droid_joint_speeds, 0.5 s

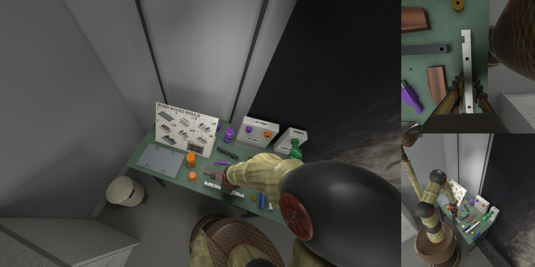R joints -50 -1 41 124 0 16 117, 238 249 31, -1 -1 -100, -92 -40 1, 17. Torso joints 245. Base. Camera 26 243 874, 41 37 -83, 67 -74 0

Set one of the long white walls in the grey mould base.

[0.00, -0.11, -0.09, 0.06, 0.00, 0.14, 0.00, 1.00, 0.000, 0.000, 0.000, 0.000]
